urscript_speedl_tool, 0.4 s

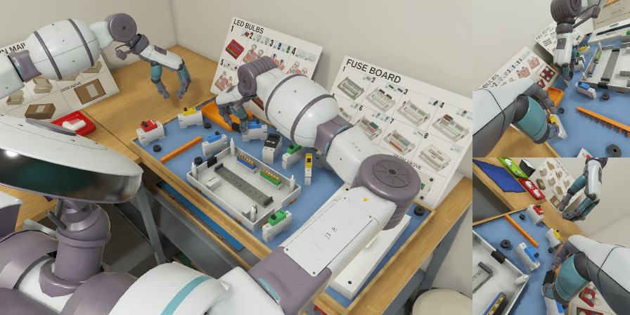R -41 724 1010, 14 98 15, -74 0 67, 16, tips 21 32 153, 23 82 154, 9 56 78. L -244 653 1103, 0 100 0, -99 0 -16, 22, tips 22 -37 153, 33 -79 154, 10 -79 154. Camera 824, -4 65 76, 100 6 0

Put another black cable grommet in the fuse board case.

speedl(in_tool([0.001, 0.052, -0.018, -0.26, -0.01, -1.26]), a=5) # right
rq_move(252) # right
set_thumb([0.000, 0.000, 0.000]) # right
set_index([0.000, 0.000, 0.000]) # right
set_middle([0.000, 0.000, 0.000]) # right
speedl(in_tool([0.000, 0.000, 0.000, 0.00, 0.00, 0.00]), a=5) # left
rq_move(208) # left
set_thumb([0.000, 0.000, 0.000]) # left
set_index([0.000, 0.000, 0.000]) # left
set_middle([0.000, 0.000, 0.000]) # left
